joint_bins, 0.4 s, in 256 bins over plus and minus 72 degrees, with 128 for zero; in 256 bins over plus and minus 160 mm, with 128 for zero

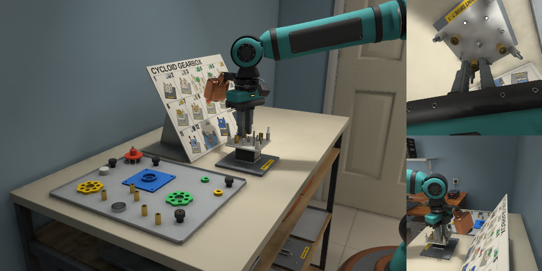R joints -31 -4 106 0 78 41, 533 283 88, 0 0 -100, 17 99 0, 18. Base. Camera -6 1088 399, 62 -72 -32, -76 -65 0

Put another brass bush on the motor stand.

128 128 128 128 128 128 59 128 128 128
